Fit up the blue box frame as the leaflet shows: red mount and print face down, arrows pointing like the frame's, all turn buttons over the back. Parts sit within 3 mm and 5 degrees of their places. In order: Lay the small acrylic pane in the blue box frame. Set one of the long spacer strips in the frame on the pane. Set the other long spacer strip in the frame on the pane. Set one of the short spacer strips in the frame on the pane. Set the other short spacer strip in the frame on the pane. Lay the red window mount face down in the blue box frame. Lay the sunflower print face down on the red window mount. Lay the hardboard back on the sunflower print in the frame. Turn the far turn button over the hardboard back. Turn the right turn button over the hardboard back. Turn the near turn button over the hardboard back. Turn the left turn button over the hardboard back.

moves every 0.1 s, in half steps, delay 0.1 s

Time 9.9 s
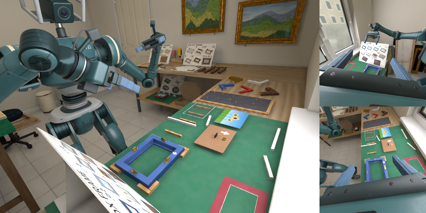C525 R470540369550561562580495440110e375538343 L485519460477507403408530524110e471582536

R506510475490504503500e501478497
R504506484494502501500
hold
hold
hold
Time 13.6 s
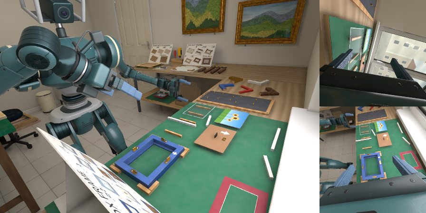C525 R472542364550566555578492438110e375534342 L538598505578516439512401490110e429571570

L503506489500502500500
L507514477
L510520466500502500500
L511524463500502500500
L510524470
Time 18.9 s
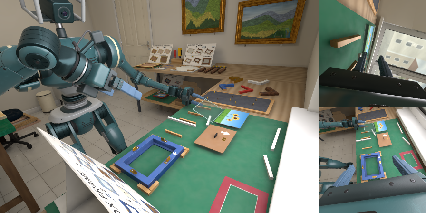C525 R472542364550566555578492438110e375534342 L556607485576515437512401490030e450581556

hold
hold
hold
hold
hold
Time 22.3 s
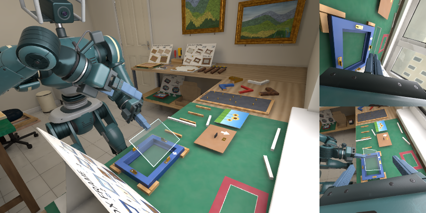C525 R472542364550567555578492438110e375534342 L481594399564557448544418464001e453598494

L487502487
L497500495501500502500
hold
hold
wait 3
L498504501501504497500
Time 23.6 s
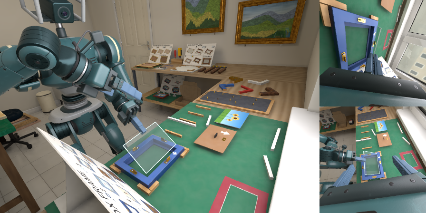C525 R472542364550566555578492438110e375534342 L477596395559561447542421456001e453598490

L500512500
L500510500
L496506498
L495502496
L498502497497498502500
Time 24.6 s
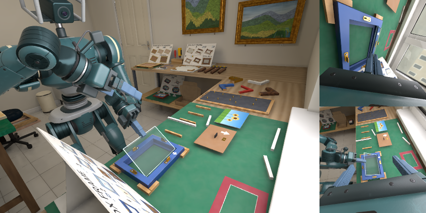C525 R472542364550566555578492438110e375534342 L476600395559561447546421460001e450599492

L505512497500500500500
L505512497
L503508498
L503502498500500500513
hold
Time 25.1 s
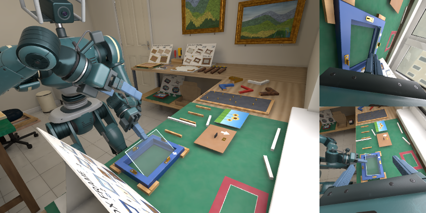C525 R472542364550566555578492438110e375534342 L478604394559561447547421462001e450599492

hold
hold
L500500500501500502508
L502502499509500511500
L503504498517500520508
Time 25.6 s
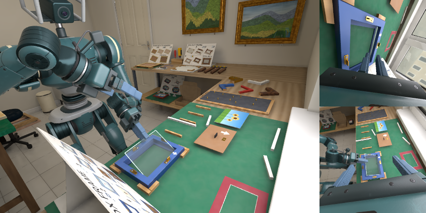C525 R472542364550566555578492438110e375534342 L478604394559561447548421462022e451599492

L502508499519500524500
L498512501519500524500
L493518504517500520500
L490522506514500515500
L491522508
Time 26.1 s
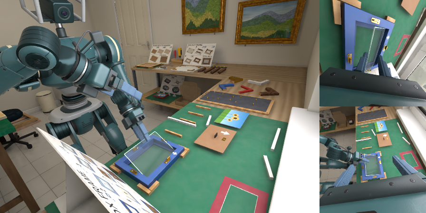C525 R472542364550567555578492438110e375534342 L478606394546578457561437451030e451597484

L491522508502500503500
L494520506
L497516502
hold
L497500502
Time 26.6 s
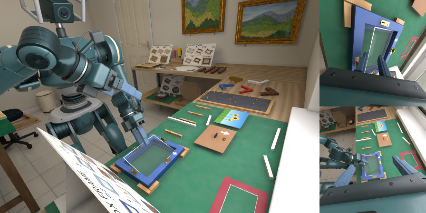C525 R472542364550566555578492438110e375534342 L476612396541582461564443448030e450598485

L471486525
L443476546
L456482536
hold
hold
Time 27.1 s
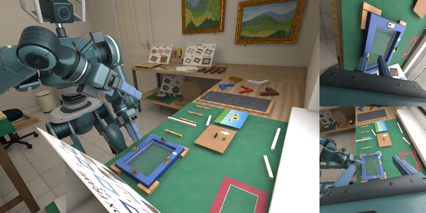C525 R472542364550566555578492438110e375534342 L468609402541582461564443448030e447600490

L500500500
hold
hold
hold
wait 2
L500482500
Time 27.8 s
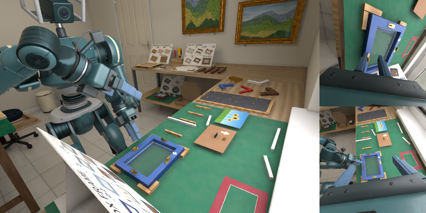C525 R472542364550566555578492438110e375534342 L468609402541582461564443448030e447600490

L501466502500502500500
L508462509503508498500
L520470521508516498503
L542488547514532496500
L558506570520548495500
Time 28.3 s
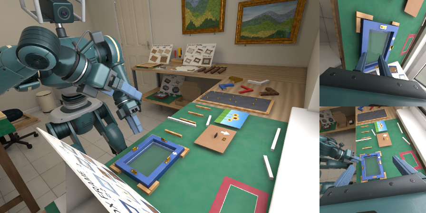C525 R472542364550566555578492438110e375534342 L470602405540583461560444443033e451598488

L569512587523554491500e566480598
L570510593521556488505e559472609
L569506599518554484500
L567504600517552478503
L565500603516552469500
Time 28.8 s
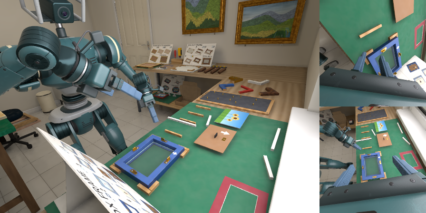C525 R472542364550566556578492438110e375534342 L490604431529587461513456411041e468591516

L561498606515550463503e516422640
L554496598515544456500
L548494590518538449500
L536494572521530450500
L526496554522524454500
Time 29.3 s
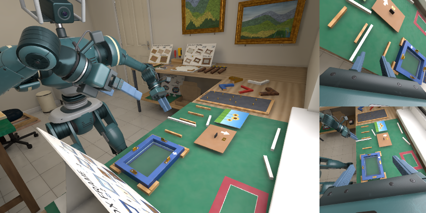C525 R472542364550566556578492438110e375534342 L505602457546579460460478411044e472569552

L517496536518516464500
L511498522513510476500
L505500509507504489500
L502500503502500496500
hold
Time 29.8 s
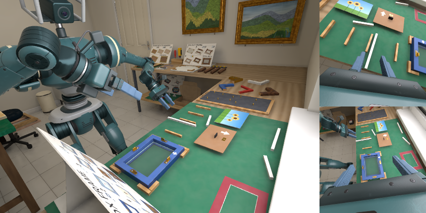C525 R472542364550566555578492438110e375534342 L508601464560571462447500415044e472558560

hold
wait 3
L510512494500498500500
L522524487
L535536477500496500500
L545544473500494500500e492556463
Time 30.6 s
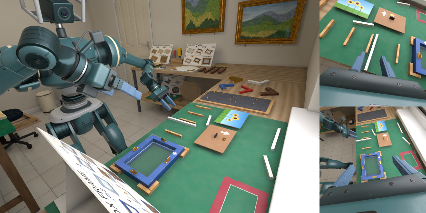C525 R472542364550567555578492438110e375534342 L510604463561571463448500414044e472562558

L546550472500494500500e492554460
L543548474500496500500e496544463
L528538481e498528473
L514528489500498500500
L505524497
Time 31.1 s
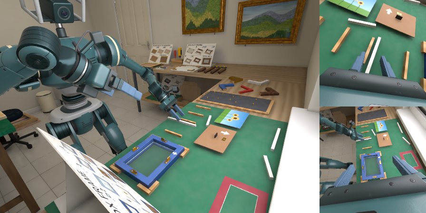C525 R472543364550567555578492438110e375534342 L521616456562571466452500412044e470574548

L501522502
L501520502
L501520502499500503460
L501520502500500504460
L497520502500500504460
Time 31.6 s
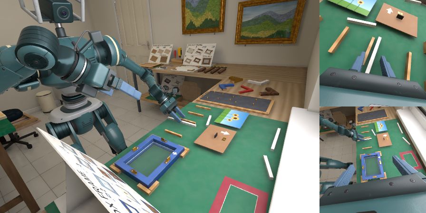C525 R472542364550566555578492438110e375534342 L522618456564569466453501412043e470576547

L495520503500500504466
hold
hold
hold
hold
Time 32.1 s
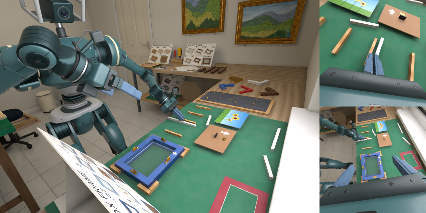C525 R472542364550567555578492438110e375534342 L523619457565569468453502412004e470575548

hold
hold
L491508489497502507500
L493496492498502504510
L495486499498504501507
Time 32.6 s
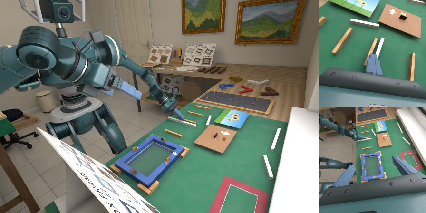C525 R472542364550567555578492438110e375534342 L523619457565569469454503411000e470575547

L496478509499504498516
L483486515500510500500
L472494515499516503523
L467498515498518504500
L469500514498518504510
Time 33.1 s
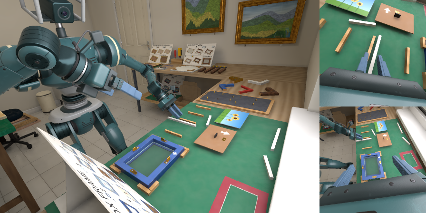C525 R472542364550566555578492438110e375534342 L518615460561570462446502416030e470569553

L477504512499514503500
L484510508499508503500
L492516502
L498520501500502500500
L500520500
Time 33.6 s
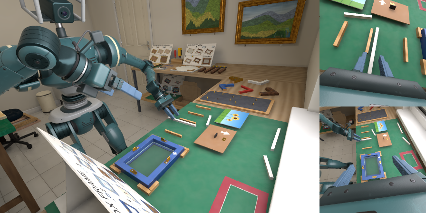C525 R472542364550566555578492438110e375534342 L514617462556571456438500421036e470563558

L500520500
L500512500
hold
hold
L500500500500500500464
hold
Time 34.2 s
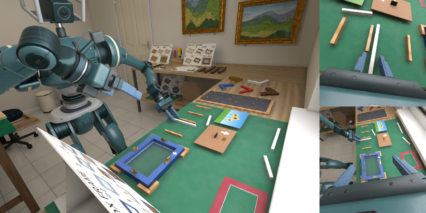C525 R472542364550566555578492438110e375534342 L514621462556570456438500422036e469564558

hold
hold
hold
hold
hold
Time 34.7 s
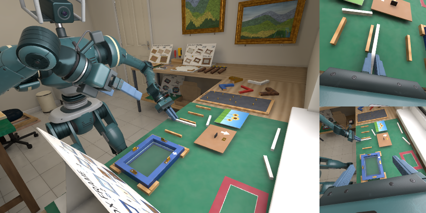C525 R472542364550566555578492438110e375534342 L514621462556570456438500422010e469564558

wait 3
L500484500
L500466500
L497460495496510493500
L496464489492522486500e500470519
L492470479484536477500
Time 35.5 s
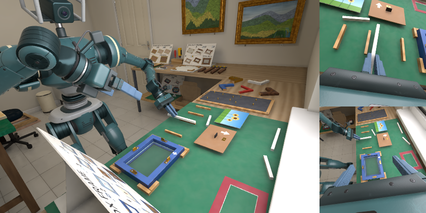C525 R472542364550566555578492438110e375534342 L513615461556569453436500424009e471560559

L483476468475548471500
L477478458471554471500
L475476450470556474500
L470476439469558476500
L468474428470558481500
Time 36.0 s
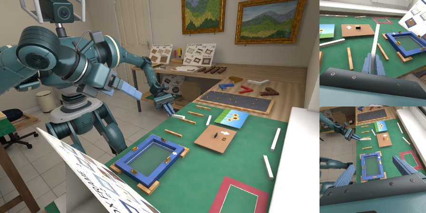C525 R472542364550566555578492438110e375534342 L508607450537539416407508463009e467558564

L467474417476558487500
L466476408481558492500e555526432
L470482404491554496500e558526418
L471488401500550500500
L475496396512546500500e567508390
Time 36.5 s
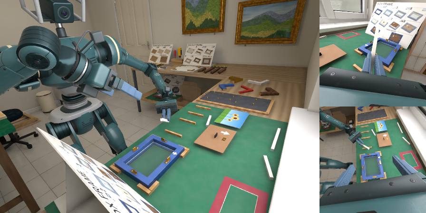C525 R472542364550567555578492438110e375534342 L500602429494521403401513509009e477567549

L480504393525544499500e566496374
L486514392538540493500
L493524395548536487500
L501528413552528482500
L506528433550522479500
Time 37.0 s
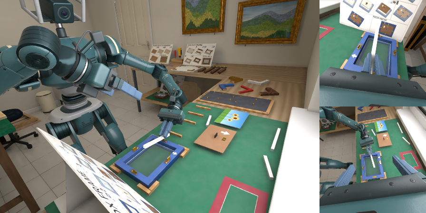C525 R472542364550567555578492438110e375534342 L495605399458547422414507550009e494563512

L510524454540516481500
L509516472526510485500
L503508486514504492500
hold
hold
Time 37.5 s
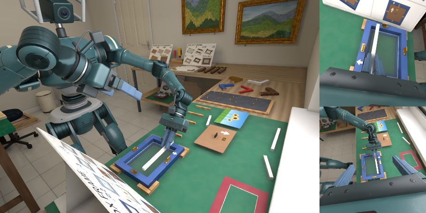C525 R472542364550567555578492438110e375534342 L496611388458574448422500562009e496554486

hold
hold
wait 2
L500506496
L498512492
L499514494
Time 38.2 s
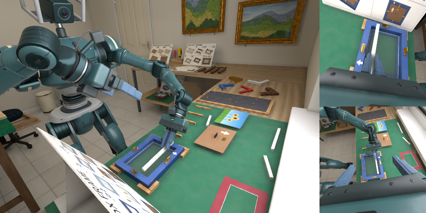C525 R472542364550567555578492438110e375534342 L496611387458574447422500562009e495554486

L501514497
L500512500
L500508500
L498504497
L497502495
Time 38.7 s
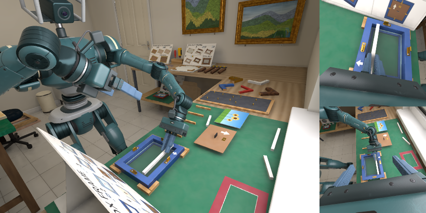C525 R472542364550567555578492438110e375534342 L496614387458574447422500562009e494556484

hold
L499502498498498501500
L500506500495498503500
L500510500494500506500
L500514500
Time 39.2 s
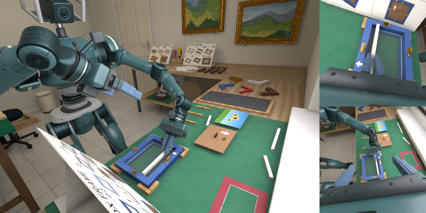C525 R472542364550566555578492438110e375534342 L496615386457572445421500562009e494557484

L501516502498500501500
L501514502
L501512502500500500510
L500506500500500500508
hold
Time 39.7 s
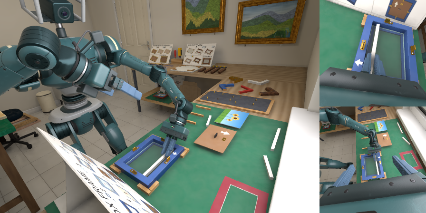C525 R472542364550567555578492438110e375534342 L496619387456571445422500562010e492559484

hold
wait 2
L500482500
L501462502498498501500
L510450508492494502500
L519446516484486508497
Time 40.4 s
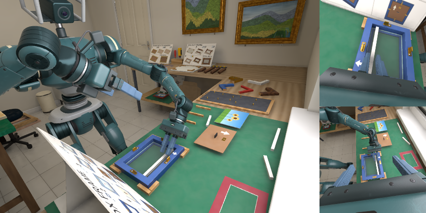C525 R472542364550566555578492438110e375534342 L496615387456570444421500562017e494558485

L537446534468472512500
L556450550453460515500
L574454565449452512500
L585460570450448507495
L594470574453442500500
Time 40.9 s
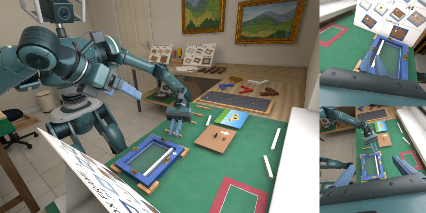C525 R472542364550566556578492438110e375534342 L508601397472544415407508535014e494563512

L603484578459438494500
L611498583470434493500
L611512587481430492500
L610522593493428497500
L605528600500430504497
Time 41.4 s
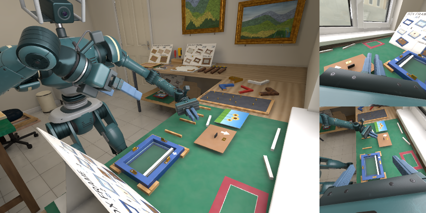C525 R472542364550566556578492438110e375534342 L536597419528513405405516474009e478577533

L598528604507434512500
L591526609511436519495e522454533
L586520616512436523500
L577520620513438529500
L568514625512440535500
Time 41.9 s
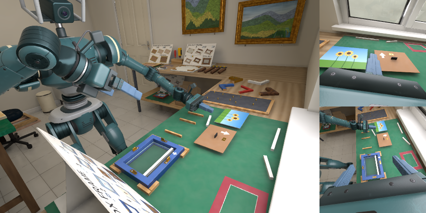C525 R472542364550566555578492438110e375534342 L562603448576525440437510423000e479571541

L561510624509442539500
L550506610506446536500
L539502596502452534500
L525500569499464526500
L515498545499474517500
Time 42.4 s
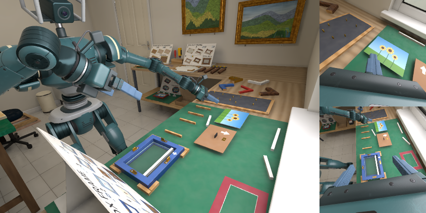C525 R472542364550567555578492438110e375534342 L577605480582555485482501402000e486558544

L508500521501486509500
L503500505
hold
hold
L500500500
B500502498
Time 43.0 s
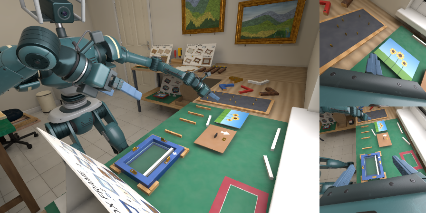C525 R472542364550566555578492438110e375534342 L580605486579562495494500400000e487556543

B499506493
B499510488
B499514484
B499518479
B498521475
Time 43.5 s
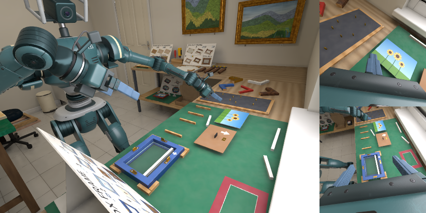C525 R470542364552566553576492435110e373534346 L583605482578561492490500401000e492556543

B498524471
B498528467
B498531464
B498532462
B498534460
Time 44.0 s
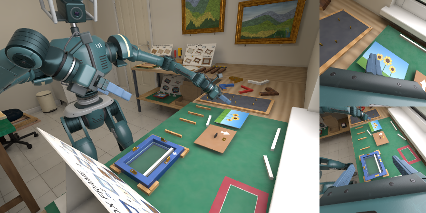C525 R466542366558566547567492426110e367534359 L592605469577562482478500403000e508556541

B498536458
B498536457
B498537456
B497538455
B497537456
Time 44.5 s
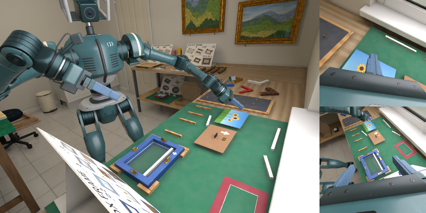C525 R460542369565566536554492416110e362534378 L601605449573561470462500408000e530556535

B498536457
B498535458
B498534460
B498532463
B498529465
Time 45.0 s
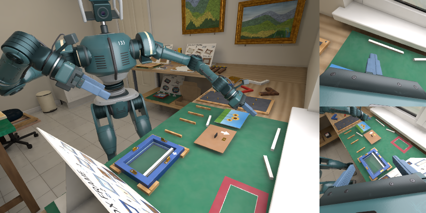C525 R455542373570566526541492409110e359534398 L607605431568562459449500414000e551556525

B498527468
B498524472
B498520477
B499516480
B499513484
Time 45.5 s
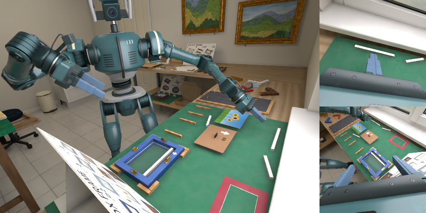C525 R452542376573567517530492405110e360534413 L609605416562562451438500421000e565556516

B499509489
B499505495
hold
hold
hold
